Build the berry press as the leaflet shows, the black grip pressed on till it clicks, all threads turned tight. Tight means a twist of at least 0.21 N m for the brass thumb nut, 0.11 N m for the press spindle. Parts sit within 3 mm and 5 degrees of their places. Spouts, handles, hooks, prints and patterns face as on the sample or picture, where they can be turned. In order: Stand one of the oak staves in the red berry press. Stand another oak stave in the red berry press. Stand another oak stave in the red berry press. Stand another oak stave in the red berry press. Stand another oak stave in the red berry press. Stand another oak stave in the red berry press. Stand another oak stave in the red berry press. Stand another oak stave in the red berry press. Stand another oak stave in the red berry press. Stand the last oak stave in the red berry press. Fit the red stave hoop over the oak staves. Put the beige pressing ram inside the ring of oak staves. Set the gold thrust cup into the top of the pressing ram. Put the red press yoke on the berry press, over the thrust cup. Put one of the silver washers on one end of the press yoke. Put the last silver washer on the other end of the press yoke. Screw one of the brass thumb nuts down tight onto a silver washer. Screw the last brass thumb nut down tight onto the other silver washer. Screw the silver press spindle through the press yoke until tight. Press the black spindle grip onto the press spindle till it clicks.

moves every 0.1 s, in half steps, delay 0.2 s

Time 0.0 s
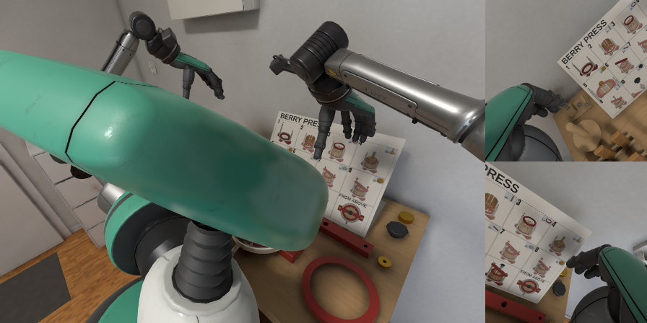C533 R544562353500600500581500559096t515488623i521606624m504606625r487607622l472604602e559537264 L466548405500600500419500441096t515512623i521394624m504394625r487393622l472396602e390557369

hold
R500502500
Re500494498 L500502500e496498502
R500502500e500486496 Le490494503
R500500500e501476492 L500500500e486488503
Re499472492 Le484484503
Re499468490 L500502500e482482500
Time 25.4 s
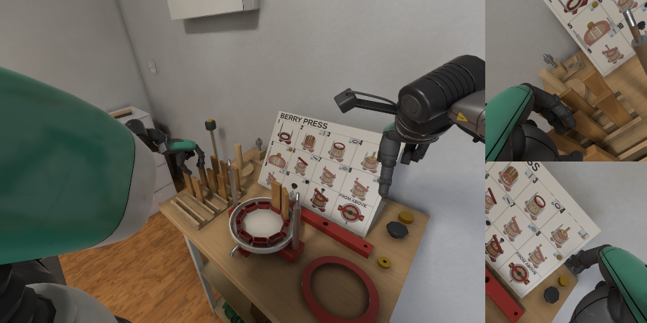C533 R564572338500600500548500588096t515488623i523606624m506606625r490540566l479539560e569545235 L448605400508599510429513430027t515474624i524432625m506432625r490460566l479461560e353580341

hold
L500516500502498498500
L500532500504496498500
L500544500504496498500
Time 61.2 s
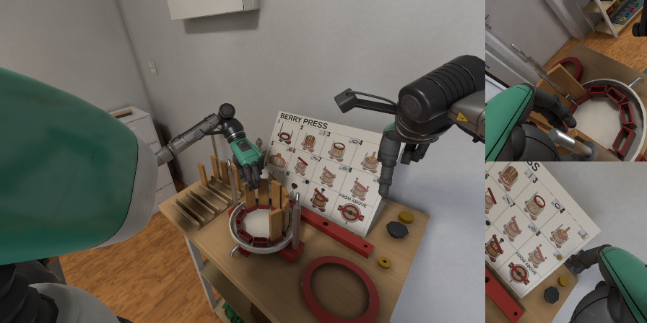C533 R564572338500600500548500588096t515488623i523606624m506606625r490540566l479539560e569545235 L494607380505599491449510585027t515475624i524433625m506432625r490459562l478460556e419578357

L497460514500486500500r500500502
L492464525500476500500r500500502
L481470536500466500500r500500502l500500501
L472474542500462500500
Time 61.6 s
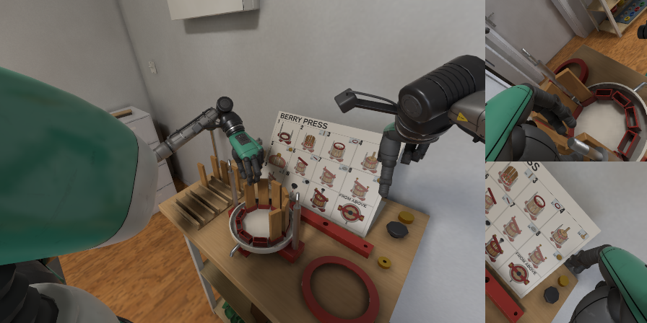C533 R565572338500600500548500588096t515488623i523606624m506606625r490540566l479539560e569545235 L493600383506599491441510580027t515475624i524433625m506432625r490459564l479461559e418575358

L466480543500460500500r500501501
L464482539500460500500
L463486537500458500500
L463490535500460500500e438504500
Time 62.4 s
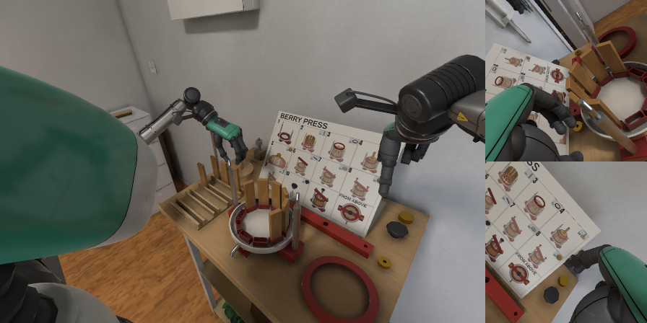C533 R564572338500600500548500588096t515488623i523606624m506606625r490540566l479539560e569545235 L480594398510599497407510536027t515475624i524432625m506432625r490460566l478461560e396577359

L465498531500460500500
L463498529500460500500
L463498529500458500500
L463502529500458500500
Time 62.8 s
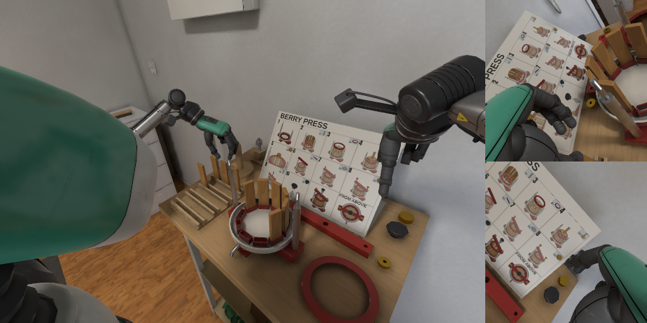C533 R564573338500600500548500588096t515488623i523606624m506606625r490540566l479539560e569545235 L473593405511599499401511508027t515475624i524432625m506432625r490460566l478461560e386578358

L463504529502460500500
L461506529502460500500
L461508529500460500500
L459510528500460500500e459492486
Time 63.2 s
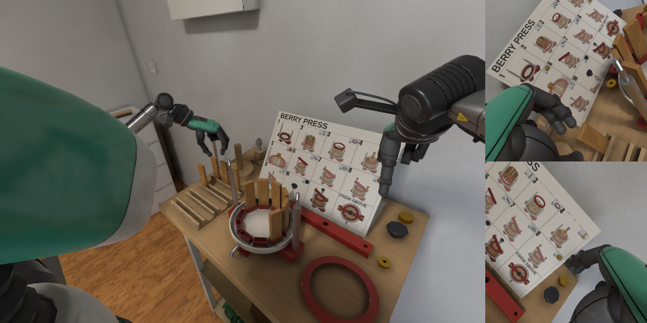C533 R564572338500600500548500588096t515488623i523606624m506606625r490540566l479539560e569545235 L465594411510599503403511480027t515475624i524432625m506432625r490460566l478461560e377578355

L459514528500460502500
L459516528500460502500
L459520528500460500500
L459522528502462500500
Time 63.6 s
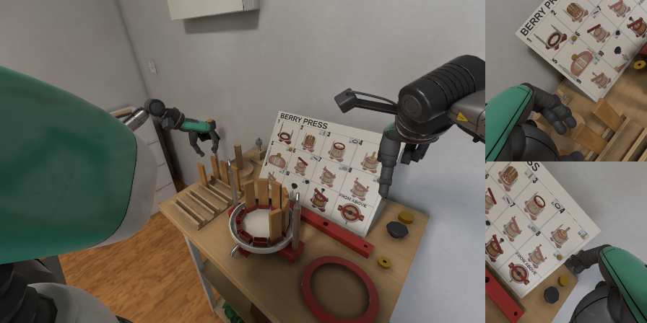C533 R564572338500600500548500588096t515488623i523606624m506606625r490540566l479539560e569545235 L457597417509599506412510453027t515475624i524432625m506432625r490460566l478461560e370577353

L462526525502466500500
L470528519500472500500
L483524511500480500500
L491516505500488500500
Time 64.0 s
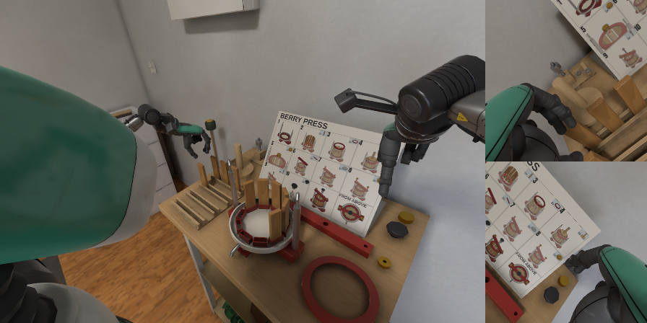C533 R564572338500600500548500588096t515488623i523606624m506606625r490540566l479539560e569545235 L450602422507599508425511435027t515475624i524432625m506432625r490460566l478461560e365578350

L496508502
L498502500500498500500
hold
hold
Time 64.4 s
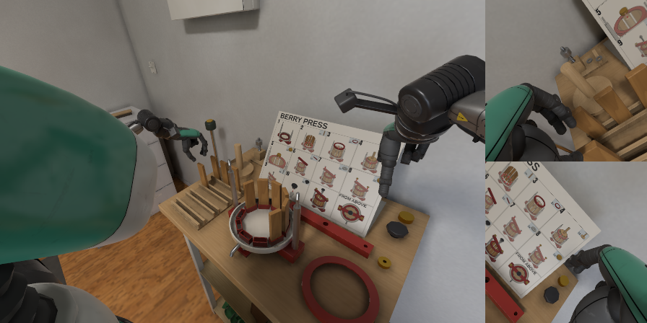C533 R564572338500600500548500588096t515488623i523606624m506606625r490540566l479539560e569545235 L448605423507599508430511430027t515475624i524432625m506432625r490460566l478461560e364578349

L500514498
L500530498502500500500
L500544498
L500546500t500497500i500503500m500502500
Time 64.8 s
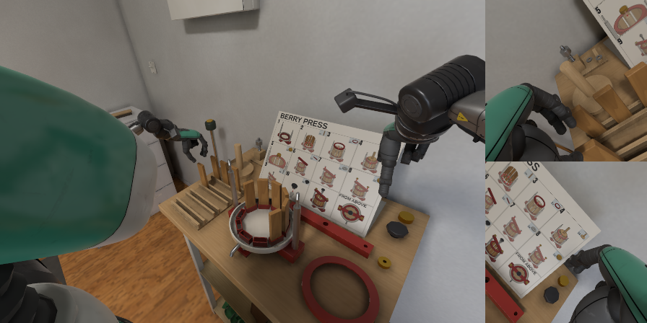C533 R564572338500600500548500588096t515488623i523606624m506606625r490540566l479539560e569545235 L448609423507599509430511429027t515475624i524432625m506432625r490460566l478461560e363579349

L500540500t500494500i500505500m500504500
L500526500i500505500m500504500
L500512500t500495500i500506500m500504500
Lt500495500i500506500m500504500
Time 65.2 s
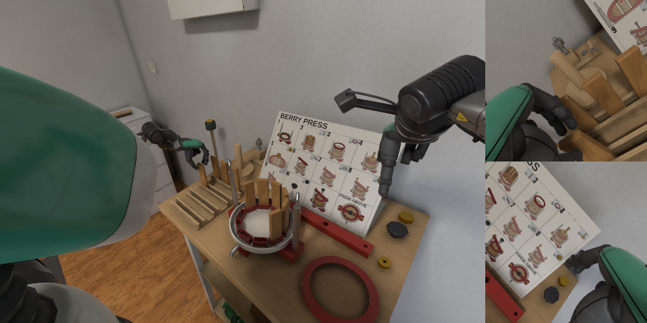C533 R564572338500600500548500588096t515488623i523606624m506606625r490540566l479539560e569545235 L448616423507599509430511429018t515469624i524437626m506436625r490460566l478461560e363581348

Lt500496500i500506500m500504500
Lt500495500i500506500m500505500
Lt500500499i499501500
Lt500500499i499500499m500505500
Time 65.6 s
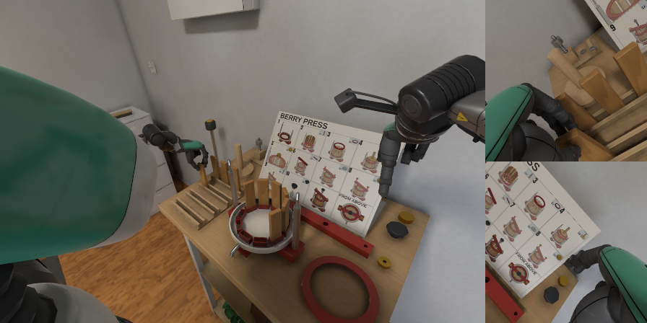C533 R564572338500600500548500588096t515488623i523606624m506606625r490540566l479539560e569545235 L448616423507599509430512429010t515466625i524443626m506441625r490460566l478461560e363581348

L500496500t502480493i498511496m499507496r500500499l500500499
L500480500t505463483i496520492m499514492r500500497l501500497
L502462496t507452471i494526487m498519487
L510452481500498500500t507454472m498520488r500500497l501499497
